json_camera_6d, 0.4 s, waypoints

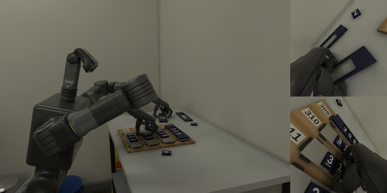R 12 192 1061, 9 100 -2, 96 -8 28, 19, tips 17 23 107, 17 69 107, 7 45 63, -10 42 56, -22 41 51. L 112 135 1418, 3 98 18, -100 2 4, 38, tips 15 -10 113, 15 -83 114, 6 -44 74, -10 -40 66, -21 -39 60. Base. Camera 404, -3 -98 -19
{"right": {"position": [0.012, 0.192, 1.061], "rotation": [-0.277, 0.042, 0.960, 0.957, -0.077, 0.279], "gripper": 0.019, "thumb": [0.017, 0.023, 0.107], "index": [0.017, 0.069, 0.107], "middle": [0.007, 0.045, 0.063], "ring": [-0.010, 0.042, 0.056], "little": [-0.022, 0.041, 0.051]}, "left": {"position": [0.112, 0.135, 1.418], "rotation": [-0.031, 0.183, -0.983, -0.999, 0.025, 0.037], "gripper": 0.038, "thumb": [0.015, -0.010, 0.113], "index": [0.015, -0.083, 0.114], "middle": [0.006, -0.044, 0.074], "ring": [-0.010, -0.040, 0.066], "little": [-0.021, -0.039, 0.060]}, "base": [0.000, 0.000, 0.000]}

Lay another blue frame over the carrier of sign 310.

{"right": {"position": [0.012, 0.192, 1.061], "rotation": [-0.278, 0.042, 0.960, 0.957, -0.076, 0.280], "gripper": 0.004, "thumb": [0.017, 0.029, 0.105], "index": [0.018, 0.063, 0.105], "middle": [0.007, 0.045, 0.063], "ring": [-0.010, 0.042, 0.057], "little": [-0.021, 0.040, 0.052]}, "left": {"position": [0.112, 0.139, 1.419], "rotation": [-0.031, 0.183, -0.983, -0.999, 0.028, 0.037], "gripper": 0.031, "thumb": [0.017, -0.016, 0.107], "index": [0.016, -0.078, 0.108], "middle": [0.006, -0.043, 0.074], "ring": [-0.010, -0.041, 0.065], "little": [-0.021, -0.039, 0.059]}, "base": [0.000, 0.000, 0.000]}
